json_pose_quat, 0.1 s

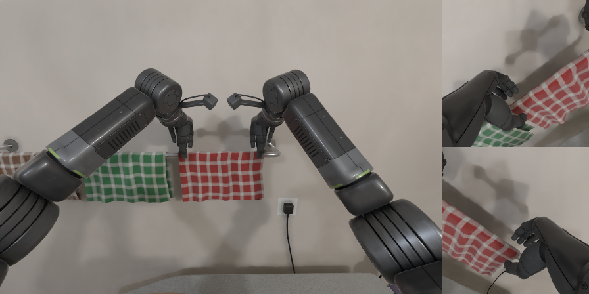R 650 -107 1382, 25 2 -97, 97 5 25, 43, tips 15 18 124, 21 76 125, 4 76 125, -13 77 122, -28 78 109. L 648 103 1381, 25 -1 -97, -97 5 -25, 44, tips 15 -18 124, 21 -77 125, 4 -76 125, -12 -77 122, -27 -79 109. Base. Head 0 14. Camera 88 0 1533, 97 0 -25, 0 -100 0
{"right": {"position": [0.650, -0.107, 1.382], "rotation": [0.088, 0.683, 0.719, 0.094], "gripper": 0.043, "thumb": [0.015, 0.018, 0.124], "index": [0.021, 0.076, 0.125], "middle": [0.004, 0.076, 0.125], "ring": [-0.013, 0.077, 0.122], "little": [-0.028, 0.078, 0.109]}, "left": {"position": [0.648, 0.103, 1.381], "rotation": [0.089, -0.684, 0.718, -0.093], "gripper": 0.044, "thumb": [0.015, -0.018, 0.124], "index": [0.021, -0.077, 0.125], "middle": [0.004, -0.076, 0.125], "ring": [-0.012, -0.077, 0.122], "little": [-0.027, -0.079, 0.109]}, "base": [0.000, 0.000, 0.000], "head": [0.000, 0.250]}

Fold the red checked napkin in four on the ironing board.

{"right": {"position": [0.653, -0.107, 1.373], "rotation": [0.088, 0.683, 0.719, 0.095], "gripper": 0.044, "ring": [-0.013, 0.076, 0.122]}, "left": {"position": [0.651, 0.103, 1.372], "rotation": [0.089, -0.684, 0.718, -0.094], "ring": [-0.013, -0.077, 0.122], "little": [-0.028, -0.079, 0.109]}}
